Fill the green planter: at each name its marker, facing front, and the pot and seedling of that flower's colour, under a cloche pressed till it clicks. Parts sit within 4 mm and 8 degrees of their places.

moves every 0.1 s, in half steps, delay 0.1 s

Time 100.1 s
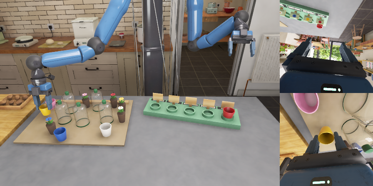C530 R377629446499598482600500493050e440569507 L631582484482567428597500476094e593590569

R532410497500498500500
R542414499498498502500
R556424498496498504500
R570438494494498504500
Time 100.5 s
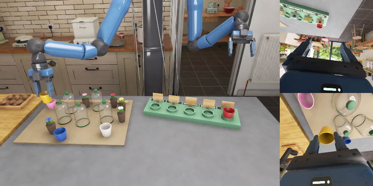C530 R385610445497598481600502494050e444572508 L631582484482567428597500476094e593590569

R584458493491496507500
R594474493489496507500
R600488492490496505500
R604496492490496505500
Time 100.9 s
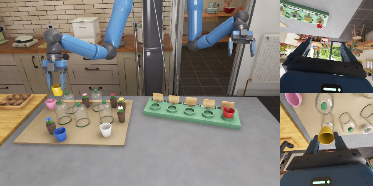C530 R404601444492596474600507496050e455579512 L631583484482567428597500476094e593590569

R604502492490496503500
R604502494492496501500
R604502494494496498500
R606504494496496498500
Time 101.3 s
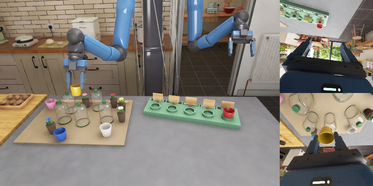C530 R427601442491594468600509498050e468585519 L631583484482567428597500476094e593590569

R606504494496494496500
R604504496498494494500
R604504496498496494500
R604506496500496494500
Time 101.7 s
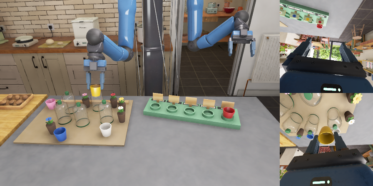C530 R450602441494594465600507502050e477588525 L631583484482567428597500476094e593590569

R606510496500494494500
R604512494502494494500
R604516496504496494500
R604518496504496496500
